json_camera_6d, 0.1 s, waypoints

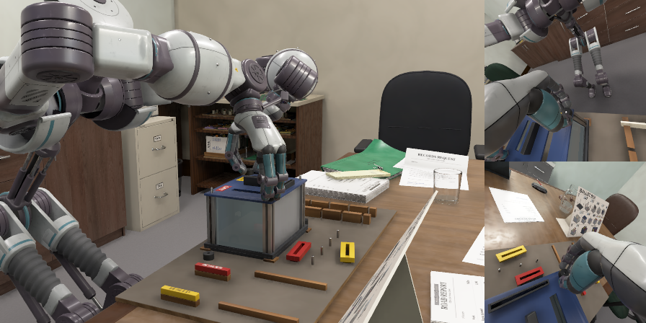R 56 61 1174, 1 98 21, 27 20 -94, 17, tips 21 39 153, 34 75 154, 9 76 154. L 18 11 1400, 2 98 21, 100 -3 6, 16, tips 22 -39 153, 34 -75 154, 9 -75 155. Base. Camera 1223, -1 -98 -21
{"right": {"position": [0.056, 0.061, 1.174], "rotation": [0.963, -0.068, 0.261, 0.269, 0.201, -0.942], "gripper": 0.017, "thumb": [0.021, 0.039, 0.153], "index": [0.034, 0.075, 0.154], "middle": [0.009, 0.076, 0.154]}, "left": {"position": [0.018, 0.011, 1.400], "rotation": [-0.066, -0.209, 0.976, 0.998, -0.030, 0.061], "gripper": 0.016, "thumb": [0.022, -0.039, 0.153], "index": [0.034, -0.075, 0.154], "middle": [0.009, -0.075, 0.155]}, "base": [0.000, 0.000, 0.000]}

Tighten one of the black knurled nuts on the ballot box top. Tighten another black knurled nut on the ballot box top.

{"right": {"position": [0.056, 0.060, 1.173], "rotation": [0.963, -0.070, 0.261, 0.270, 0.204, -0.941], "gripper": 0.018, "thumb": [0.021, 0.039, 0.153], "index": [0.033, 0.075, 0.154], "middle": [0.009, 0.076, 0.154]}, "left": {"position": [0.018, 0.011, 1.400], "rotation": [-0.084, -0.209, 0.974, 0.996, -0.034, 0.078], "gripper": 0.017, "thumb": [0.022, -0.039, 0.153], "index": [0.034, -0.075, 0.154], "middle": [0.009, -0.076, 0.154]}, "base": [0.000, 0.000, 0.001]}
